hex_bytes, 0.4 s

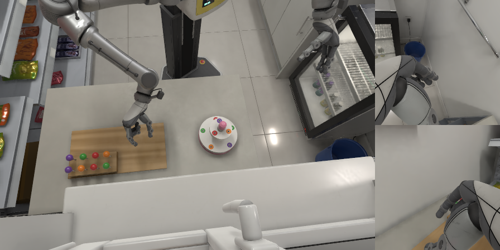R -157 790 243, 26 77 -59, -82 -15 -56, 31, tips 13 18 134, 16 83 135, 7 47 80, -11 44 71. L 463 609 469, -35 66 -67, -90 -44 4, 104, tips 9 10 133, 25 -112 135, 6 -113 135, -11 -113 131. Base. Camera 950, 2 93 36, 100 -2 0

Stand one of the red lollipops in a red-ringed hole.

5F1BB180080D801712B23800800800800800800800800800800800800800800800800800800000800800800800800800800800800800800800800800800
